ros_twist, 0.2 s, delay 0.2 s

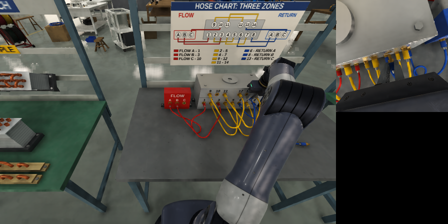R 626 -314 125, 35 1 -94, 0 -100 -1, 14. Base. Head 0 44. Camera 24 152 585, 72 0 -69, 0 -100 0

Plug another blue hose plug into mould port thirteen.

twist: {linear: {x: 0.017, y: -0.002, z: 0.001}, angular: {x: 0.00, y: 0.00, z: 0.00}}
gripper: {position: 0.000}
cmd_vel: {linear: {x: 0.000, y: 0.000}, angular: {z: 0.00}}
head: {pan: 0.00, tilt: 0.00}
